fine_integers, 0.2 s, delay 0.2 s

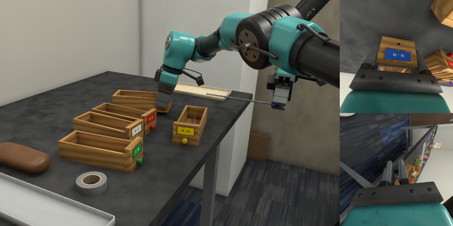R 496 -195 874, -24 79 -57, -18 54 82, 12. L 839 -67 828, 19 13 -97, -56 83 0, 70. Camera 164 651 1163, 62 -69 -36, -74 -68 3
49625,-19501,87368,4181,-26412,-13849,1250,83935,-6714,82792,-8572,27843,1039,6982

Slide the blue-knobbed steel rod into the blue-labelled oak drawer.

49601,-18364,87542,4148,-24911,-15814,50,83428,-6711,88953,-8346,27848,791,5987
